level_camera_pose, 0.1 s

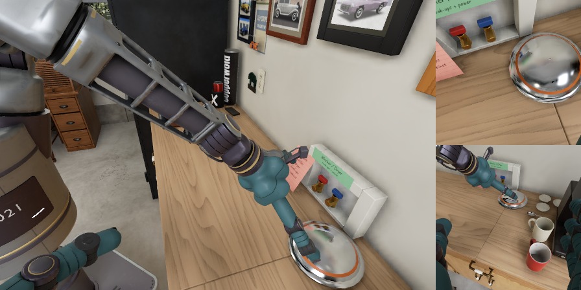R -95 294 93, 75 36 56, 61 -4 -79, 202, tips 0 -119 232, 37 116 235, 0 116 235, -37 116 235. L 235 500 441, 67 74 11, 3 12 -99, 202, tips 0 150 209, 37 -148 215, 0 -148 215, -37 -148 215. Camera 602, 0 56 83, 100 -1 0
R476573273575536556561496421202t500500500i500500500m500500500r500500500 L559625360567574511503512401202t500500500i500500500m500500500r500500500

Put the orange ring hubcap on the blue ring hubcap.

L565626349568573508501511401202
